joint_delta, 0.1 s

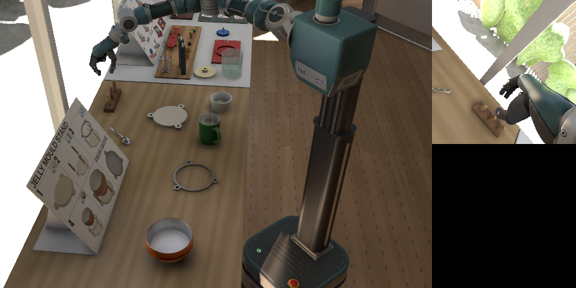R joints 46 85 -55 65 88 -43 4, 488 -675 176, 0 0 -100, 91 -42 0, 30, tips 15 25 124, 24 70 125, 6 69 125, -10 40 66, -21 39 60. Torso joints 803. Base. Camera 1177 898 1168, -48 -61 -63, -79 61 2

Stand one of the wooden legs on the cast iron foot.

R507502499502498494501500t500500500i500500499m500500500r499500500l500500500 T472
